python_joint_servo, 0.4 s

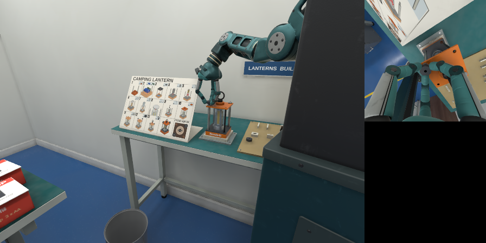R joints -67 34 67 37 -85 114, 221 496 174, 0 0 -100, 71 -71 0, 20, tips 0 -18 151, 16 9 152, -16 9 152. Torso joints 824. Base. Camera -408 41 370, 66 66 -35, 70 -72 -2
arm.servo_j([-1.166, 0.601, 1.162, 0.645, -1.485, 1.988])
arm.gripper.move(0.020)
arm.move_thumb(0.000, -0.018, 0.151)
arm.move_index(0.016, 0.009, 0.152)
arm.move_middle(-0.016, 0.009, 0.152)
torso.move(0.824)
base.move(0.000, 0.000, 0.000)

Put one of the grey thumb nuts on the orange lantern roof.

arm.servo_j([-1.167, 0.603, 1.183, 0.644, -1.503, 1.998])
arm.gripper.move(0.021)
arm.move_thumb(0.000, -0.019, 0.151)
arm.move_index(0.017, 0.009, 0.152)
arm.move_middle(-0.017, 0.009, 0.152)
